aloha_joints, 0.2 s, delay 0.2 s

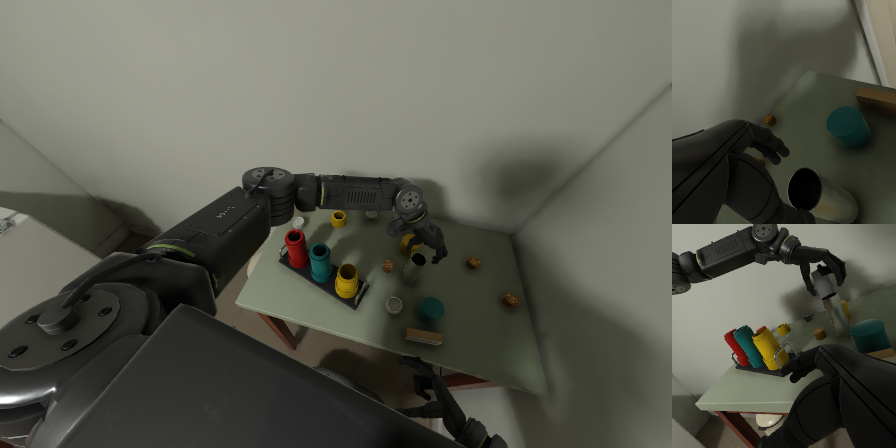R joints -50 13 5 124 93 -56 -21, 198 -86 103, -17 92 -34, 98 18 0, 76, tips 13 -5 105, 20 83 105, 5 84 105, -9 34 55, -18 33 50. L joints 71 16 -89 75 97 -50 -42, 506 -65 140, 0 0 -100, 4 100 0, 58, tips 13 -4 105, 20 -75 105, 5 -75 105, -8 -34 56, -18 -33 50. Torso joints 872. Base. Head 23 52. Camera 122 29 676, 57 24 -78, 39 -92 0
[1.234, 0.282, -1.562, 1.316, 1.699, -0.881, -0.741, 0.72, 0.013, -0.004, 0.105, 0.020, -0.075, 0.105, 0.005, -0.075, 0.105, -0.008, -0.034, 0.056, -0.018, -0.033, 0.050, -0.873, 0.218, 0.084, 2.169, 1.627, -0.979, -0.360, 0.95, 0.013, -0.005, 0.105, 0.020, 0.083, 0.105, 0.005, 0.084, 0.105, -0.009, 0.034, 0.055, -0.018, 0.033, 0.050, 0.872, 0.000, 0.000, 0.000, 0.400, 0.900]

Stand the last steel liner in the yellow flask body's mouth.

[1.195, 0.263, -1.591, 1.262, 1.710, -0.839, -0.795, 0.61, 0.013, -0.008, 0.105, 0.019, -0.069, 0.105, 0.005, -0.068, 0.105, -0.008, -0.034, 0.056, -0.017, -0.033, 0.049, -0.872, 0.218, 0.083, 2.165, 1.628, -0.979, -0.363, 0.95, 0.013, -0.005, 0.104, 0.020, 0.083, 0.105, 0.005, 0.084, 0.105, -0.009, 0.034, 0.055, -0.018, 0.033, 0.049, 0.873, 0.000, 0.000, 0.000, 0.400, 0.900]
